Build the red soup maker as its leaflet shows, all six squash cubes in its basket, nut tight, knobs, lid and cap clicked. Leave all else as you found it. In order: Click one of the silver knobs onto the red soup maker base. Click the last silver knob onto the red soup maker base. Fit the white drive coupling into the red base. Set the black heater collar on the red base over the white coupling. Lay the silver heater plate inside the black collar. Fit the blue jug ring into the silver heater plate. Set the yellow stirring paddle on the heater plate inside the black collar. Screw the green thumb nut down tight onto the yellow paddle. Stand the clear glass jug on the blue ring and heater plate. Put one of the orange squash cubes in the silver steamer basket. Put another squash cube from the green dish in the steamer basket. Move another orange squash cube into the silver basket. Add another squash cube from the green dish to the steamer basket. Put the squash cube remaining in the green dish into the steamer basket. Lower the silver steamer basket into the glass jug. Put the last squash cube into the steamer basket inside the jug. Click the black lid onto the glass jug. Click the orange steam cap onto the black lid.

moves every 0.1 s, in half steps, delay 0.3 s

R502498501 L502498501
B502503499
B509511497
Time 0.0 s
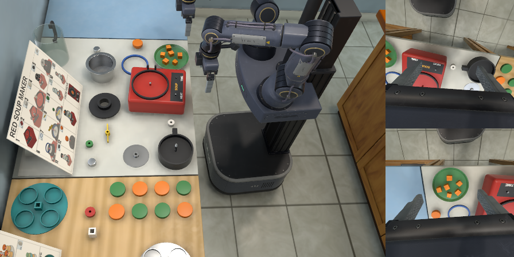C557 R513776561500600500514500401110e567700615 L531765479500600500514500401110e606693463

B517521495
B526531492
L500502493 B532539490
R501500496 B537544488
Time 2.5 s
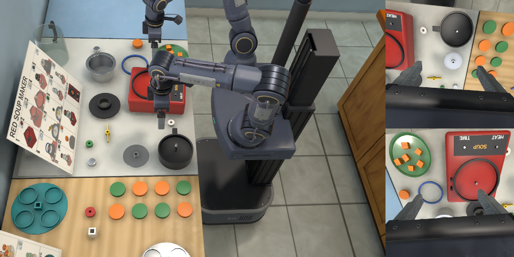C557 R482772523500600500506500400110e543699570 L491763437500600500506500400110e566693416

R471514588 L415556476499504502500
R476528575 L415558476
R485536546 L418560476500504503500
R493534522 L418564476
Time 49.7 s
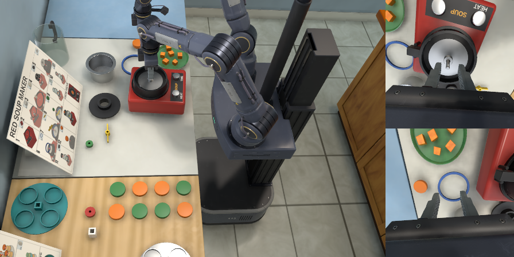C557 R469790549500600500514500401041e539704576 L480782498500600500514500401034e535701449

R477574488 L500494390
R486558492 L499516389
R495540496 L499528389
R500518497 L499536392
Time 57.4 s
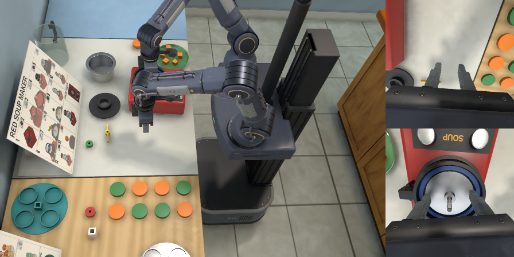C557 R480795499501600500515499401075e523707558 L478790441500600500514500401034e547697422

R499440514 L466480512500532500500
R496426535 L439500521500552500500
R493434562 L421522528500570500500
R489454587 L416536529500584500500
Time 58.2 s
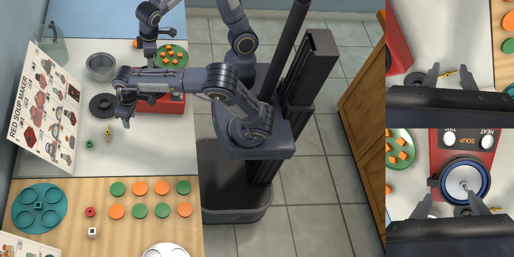C557 R477778515501600499514499401072e536701567 L459793447501600500454500411041e527708426

R488526599e512506531 L449562514500562503500
R489536594 L471554508500542500500
R493542572 L489534504500522500500
R497540540 L499514502
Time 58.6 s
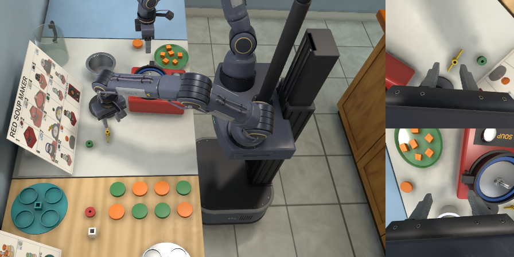C557 R474780535500600500515500401072e541701572 L445804452501600500414501450041e515719428

R500530517
hold
R503502500
hold
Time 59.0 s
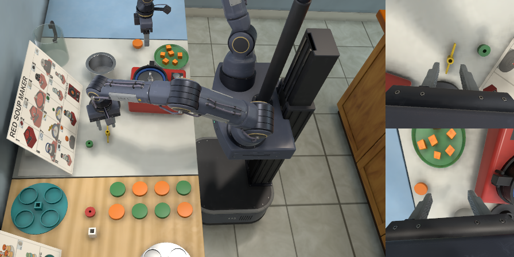C557 R472788550500600500515500401072e541703577 L440812453501600500405501468041e510726428

hold
hold
hold
L502498501
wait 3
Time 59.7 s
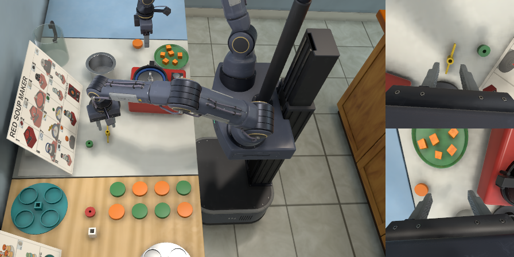C557 R472790551500600500515500401072e540703577 L440812453501600500405501468041e510726428

L501516498
L501534498
L502544497
L503542500
L503536500
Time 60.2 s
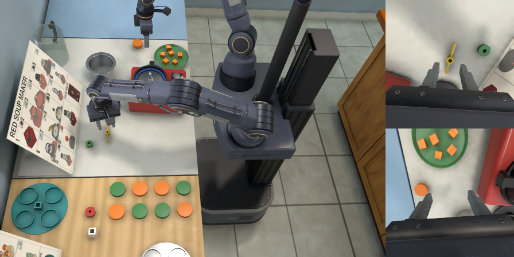C557 R472790551500600500515500401072e540703577 L440814453501600500405501468041e509727428

L503530500
L501518498
hold
hold
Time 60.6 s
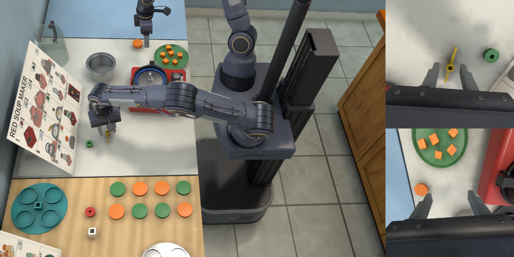C557 R472790551500600500515500401072e540703577 L440822453501600500405501468041e507730429

L503498500500500503460
hold
L501498498500500500500
hold
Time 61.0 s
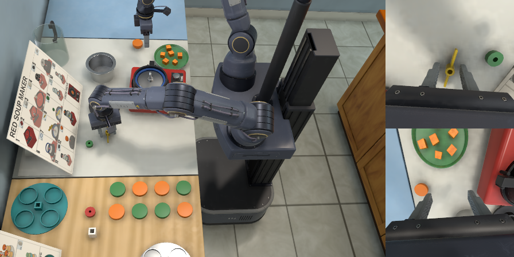C557 R472790551500600500515500401072e540703577 L440825453501600500405501468041e506731429

hold
hold
L503498500
hold
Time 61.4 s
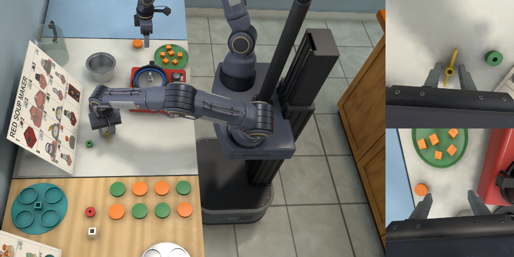C557 R472790551500600500515500401072e540703577 L440825453500600500405500468028e507731428

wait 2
L504476501
L506454505
L517434520
L534426535
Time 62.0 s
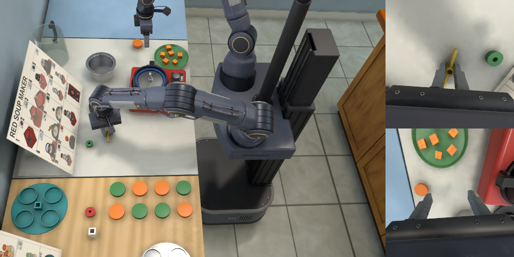C557 R472790551500600500515500401072e540703577 L440824453500600500405500468017e507730428

L544424548
L549428554
L553430560
L557432561
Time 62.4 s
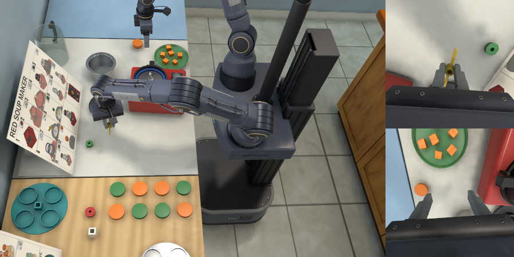C557 R472790551500600500515500401072e541703577 L444812457500600500405500468017e511723429

L557436561
L556438562
L556440562
L558440566
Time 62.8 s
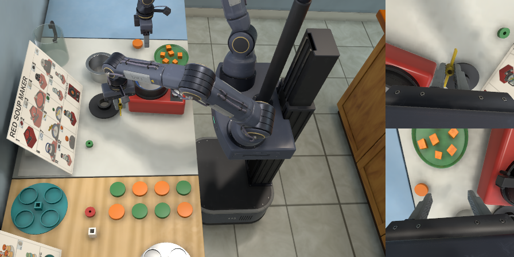C557 R472790551500600500515500401072e540703577 L456796471500600500405500468017e522711434

L558442566
L559448565
L557460561
L551472556
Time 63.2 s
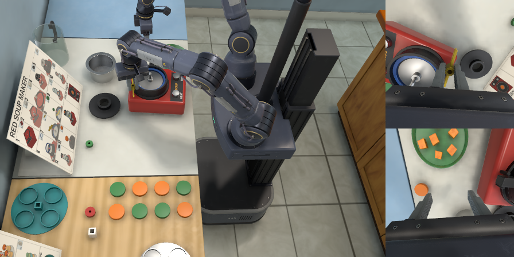C557 R472790551500600500515500401072e540703577 L466785483500600500405500468017e527706437

L536494539
L522510521
L511512506
R501498498 L504504501
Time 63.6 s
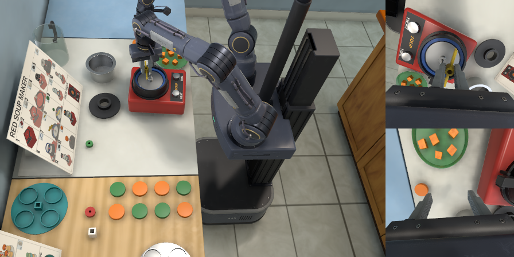C557 R472790551500600500515500401072e540703577 L477776497500600500405500468017e532702442

hold
hold
L502514497
L502526497
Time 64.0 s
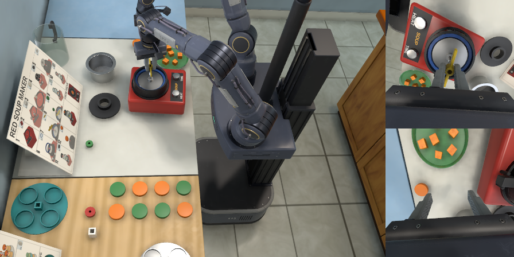C557 R472790551500600500515500401072e540703577 L480778500500600500405500468017e532702443

L501526498
L501520498
hold
hold
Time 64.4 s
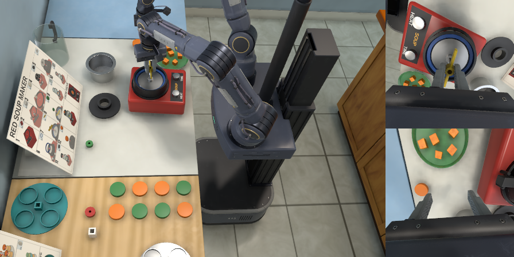C557 R472790551500600500515500401072e540703577 L480782500500600500405500468017e531703444

hold
hold
L501512498
L501526498
L502530497
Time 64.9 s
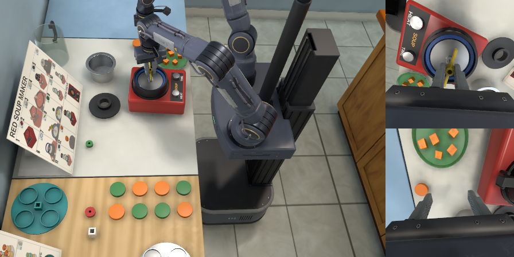C557 R472790551500600500515500401072e540703577 L480783499500600500405500468017e531703444

L504528498
L504532498
L501516498
L503506500
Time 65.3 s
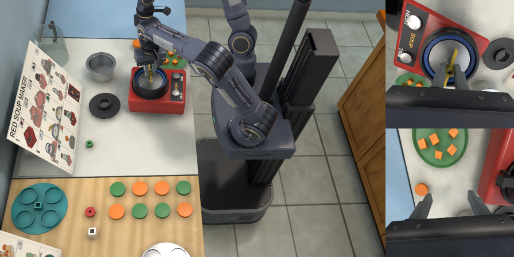C557 R472790551500600500515500401072e540703577 L480788499500600500405500468017e529704444

hold
hold
L503500500500500500512
hold
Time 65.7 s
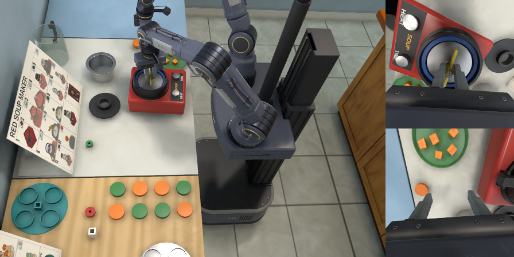C557 R472790551500600500515500401072e540703577 L480791499500600500405500468017e529705445

hold
hold
L501494498
L501474498
L501450496500498500519
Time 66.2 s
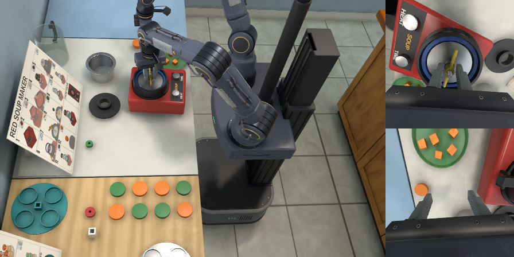C557 R472790551500600500515500401072e540703577 L480792500500600500405500468029e529705445

L492436487500492500500
L476434472500484500500
L454458448500474500500
L437484430500468500500
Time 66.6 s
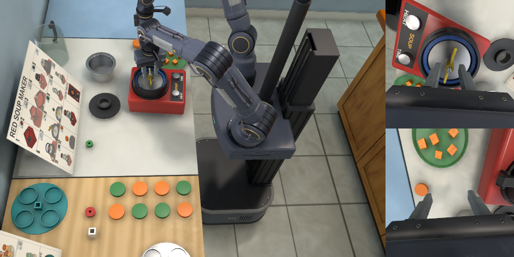C557 R472790551500600500515500401072e540703577 L480786499500600500405500467043e530704444

L432508424500464500500
L437520427500462500500
L440528430500460500500
L442528434499460502500
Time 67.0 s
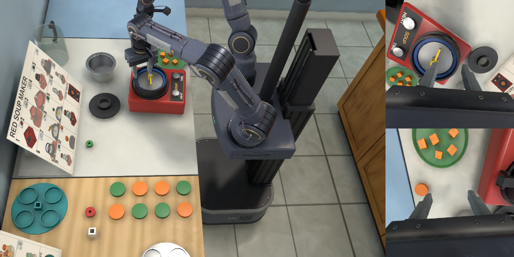C557 R472790551500600500515500401072e540703577 L469777488500600500414500449048e529705440

L447530440499462502500
L447532440500462503500
L447534440502462501500
L447536440500460500500
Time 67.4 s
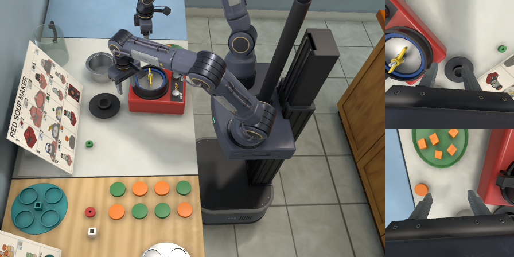C557 R472790551500600500515500401072e540703577 L457783475501600500430500429048e525708438

L447538440500460500500
L446540439499462502500
L444544435499462502500
L441550433499462502500
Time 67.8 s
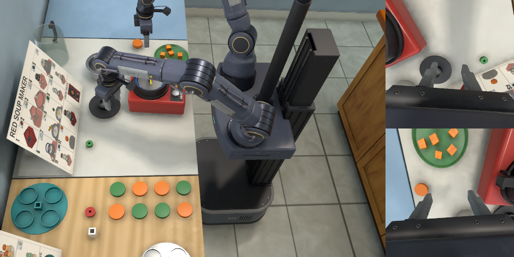C557 R472790551500600500515500401072e540703577 L444791461501600500456500410048e516717436

L443556437502466501500
L451558443502472501500
L467552460499480502500
L483540480499488502500
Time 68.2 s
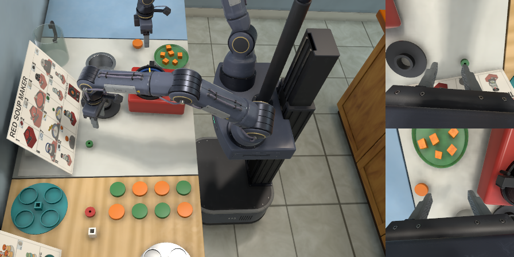C557 R472790551500600500515500401072e540703577 L431801447500600500483500401048e506730435

L493522492
hold
hold
L503496500500498500500
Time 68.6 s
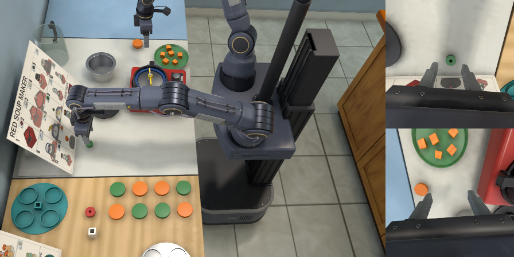C557 R472790551500600500515500401072e541703577 L425812440500600500496500400048e502739434

hold
hold
L501518498
L501536498
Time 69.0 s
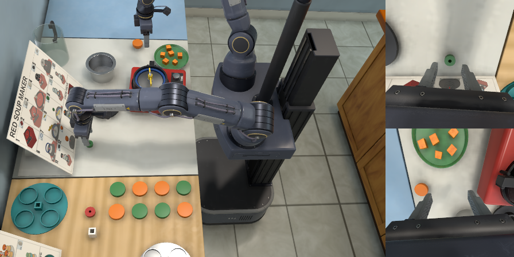C557 R472790551500600500515500401072e541703577 L425812440500600500497500400048e502739434

L501544498
L501540498
L501536498
L503530500
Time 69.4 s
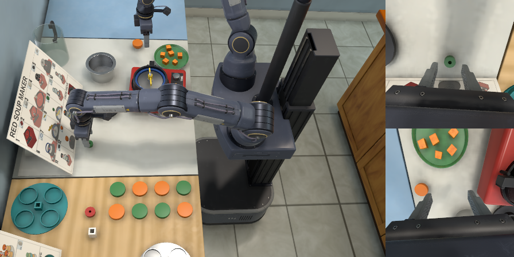C557 R472790551500600500515500401072e540703577 L424817440500600500497500400048e501742434

L503516500
hold
hold
L503498500500500500460
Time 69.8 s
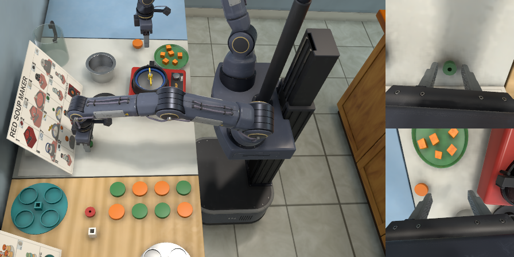C557 R472790551500600500515500401072e540703577 L424824439501600500497500400048e500744434

L503498500500500500460
L503498500500500500460
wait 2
L501498498502500501466
hold
L503500500
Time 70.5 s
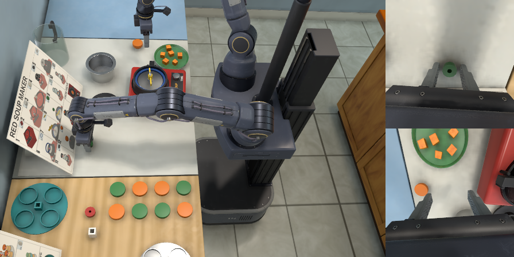C557 R472790551500600500515500401072e540703577 L424825439501600500497500400034e500744434

hold
hold
hold
hold
L504476501
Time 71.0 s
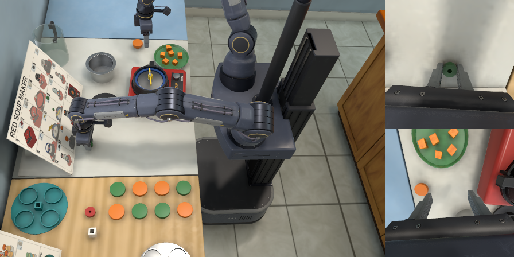C557 R472790551500600500515500401072e540703577 L424825439500600500497500400027e500744433

L510454507500496500500
L525434524499490502500
L543430542498484499500
L555428557500478500500
L561434561500474500500
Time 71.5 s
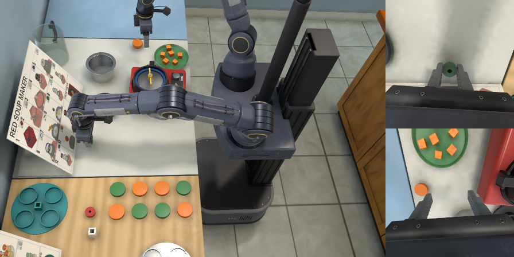C557 R472790551500600500515500401072e540703577 L426817442500600500501500400027e502737434

L563440563500472500500
L565442567501470498500
L565444569501468498500
L567444568501466498500e544454521
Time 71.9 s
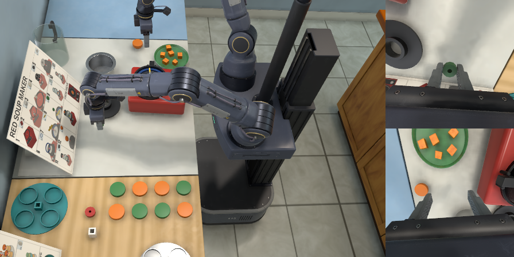C557 R472790551500600500515500401072e540703577 L438803455499600500519500402027e512721439

L568446569500464500500e547456520
L570446570500464500500
L568450569500468500500
L567452571501468498500
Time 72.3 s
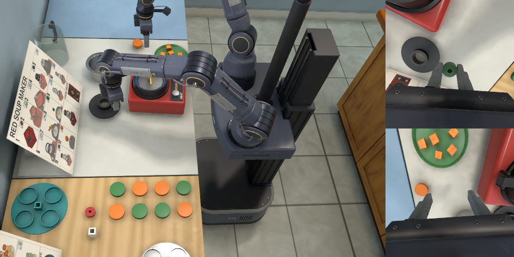C557 R472790551500600500515500401072e540703577 L450793468500600500540500408027e520712442

L569454572501470498500
L571456571498472499500
L568464569500476500500
L563476563501480498500
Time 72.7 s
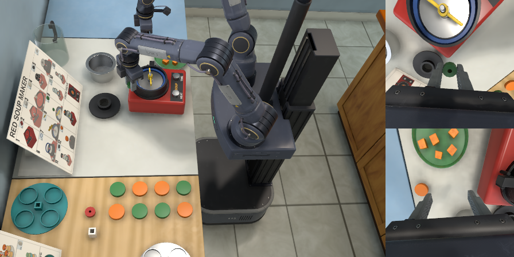C557 R472790551500600500515500401072e540703577 L466781485500600500563500422027e533702449

L545496544501488498500
L526512525500492500500
L513512510
L506504502
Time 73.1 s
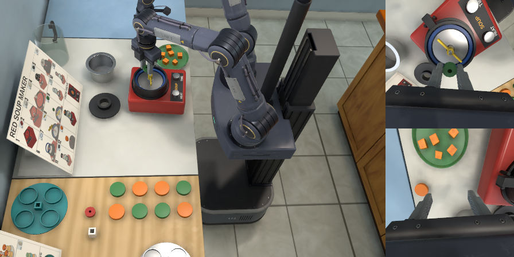C557 R472790551500600500515500401072e540703577 L478776498500600500573500432027e540699454

hold
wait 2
L501512498
L501526498
L501528498
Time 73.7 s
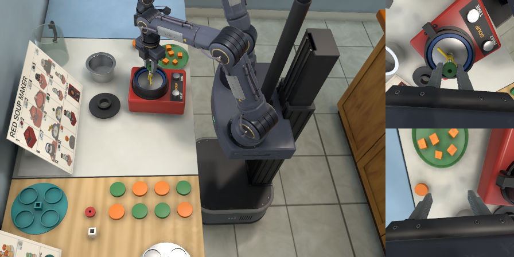C557 R472790551500600500515500401072e540703577 L480778500500600500575500434027e541699455

L503518500
L504508498
hold
L501500498
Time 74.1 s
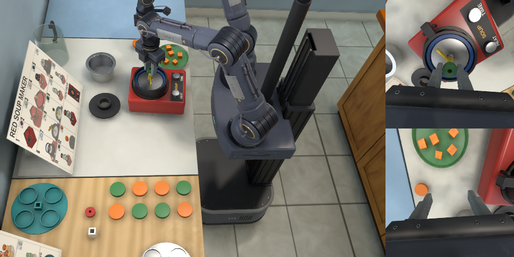C557 R472790551500600500515500401072e540703577 L480783500500600500575500434027e539699455

hold
hold
L501506498
L501512498500506500500
L503510500500528500500
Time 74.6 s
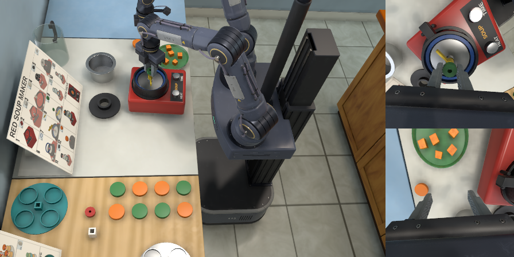C557 R472790551500600500515500401072e540703577 L480784500500600500575500434027e539699455

L503502500500556500500
L503502500500582500500
L504502498500600500500
L504502498500610500500
